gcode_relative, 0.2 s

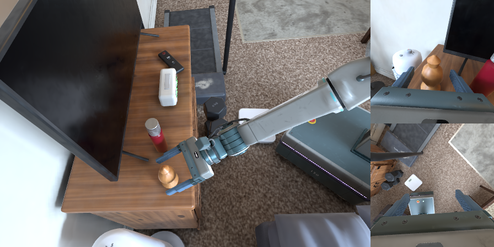R 724 -239 1084, 0 0 -100, 0 -100 0, 110. L 373 898 815, 40 86 -30, 91 -42 0, 85. Camera 160 956 1399, 42 -31 -85, -71 -70 -10

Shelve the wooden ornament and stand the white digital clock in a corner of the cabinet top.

T1 G91 G1 X0.0 Y0.1 Z0.0
T2 G91 G1 X-0.1 Y0.0 Z0.0 A0.0 B0.0 C0.0 S45.0
